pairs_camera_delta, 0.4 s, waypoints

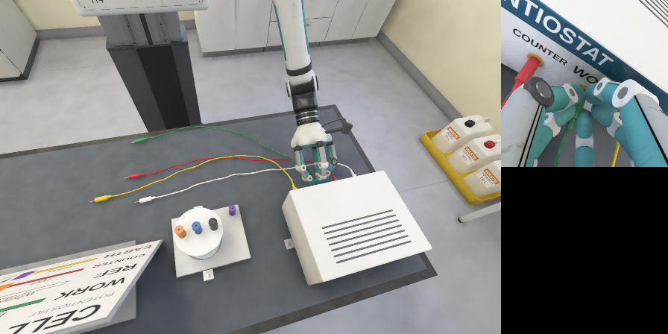R 178 33 611, 17 99 2, -98 16 14, 15, tips 0 -15 146, 14 -4 147, 9 12 146, -10 14 148, -16 -6 147. Base. Camera 1444, 6 -51 -86

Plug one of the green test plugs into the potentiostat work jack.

position x=+2 y=+8 z=-5 rotation rx=-2.7 ry=+0.4 rz=-0.4 grip=-2 thumb thumb_x=+0 thumb_y=+0 thumb_z=+0 index index_x=+0 index_y=+0 index_z=+0 middle middle_x=+0 middle_y=+0 middle_z=+0 ring ring_x=-1 ring_y=-23 ring_z=-11 little little_x=+12 little_y=+19 little_z=-11 | base forward=+0 left=+0 turn_left=+0.0
